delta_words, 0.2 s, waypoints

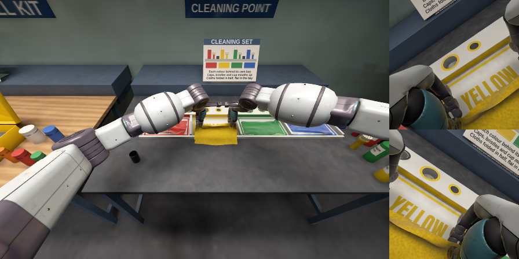R 217 559 589, 0 99 -14, 1 14 99, 0, tips 22 53 150, 30 70 154, 6 69 152. L 32 559 590, 0 99 -15, 0 -15 -99, 0, tips 23 -51 151, 31 -69 154, 6 -67 153. Base. Head 0 46. Camera 634, 0 72 70, 100 0 0

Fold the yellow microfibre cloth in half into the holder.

R left 1 down 12 away 21 tipaway 1 open 1t501511496i500489496m500498499 L down 12 away 21 tipaway 1t501485494i499512495m500503498 B500500500 E500500
